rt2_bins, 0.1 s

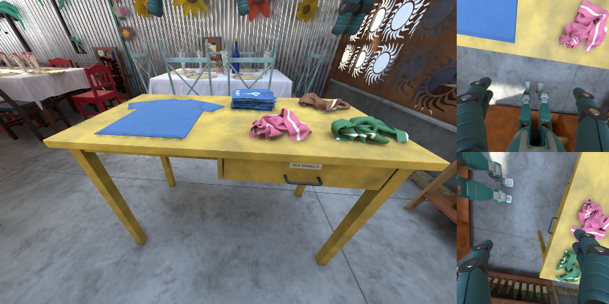R 411 -187 1085, 1 2 -100, 98 18 1, 126, tips 0 -75 146, 12 74 147, -12 74 147. L 548 49 1115, 0 0 -100, 0 -100 0, 126, tips 0 75 145, 12 -74 147, -12 -74 147. Base. Head 0 35. Camera 196 -1 1057, 82 0 -57, 0 -100 0

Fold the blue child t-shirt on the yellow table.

0 128 128 128 128 128 128 0 128 128 128 128 128 128 128 128 128 128 128 128 128 128 128 0 128 128 128 128 128 128 128 128 128 136 138 126 128 128
